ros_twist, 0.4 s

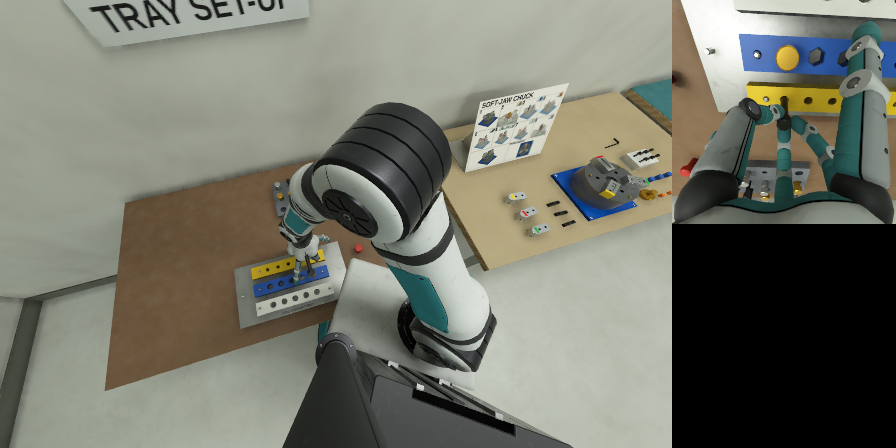R 190 378 87, 0 0 -100, 30 95 0, 12, tips 0 -13 145, 100 -33 140, 8 12 145, -9 12 146, -89 -29 145. Base. Head 18 66. Camera -3 208 875, 39 12 -91, 30 -95 0

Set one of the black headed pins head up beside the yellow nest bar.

twist: {linear: {x: 0.001, y: 0.000, z: -0.022}, angular: {x: 0.00, y: 0.00, z: 0.00}}
gripper: {position: 0.000}
thumb: {thumb_x: 0.000, thumb_y: 0.000, thumb_z: 0.000}
index: {index_x: 0.000, index_y: 0.000, index_z: 0.000}
middle: {middle_x: 0.000, middle_y: 0.000, middle_z: 0.000}
ring: {ring_x: 0.000, ring_y: -0.003, ring_z: -0.003}
little: {little_x: 0.000, little_y: 0.000, little_z: 0.000}
cmd_vel: {linear: {x: 0.000, y: 0.000}, angular: {z: 0.000}}
head: {pan: 0.00, tilt: 0.00}
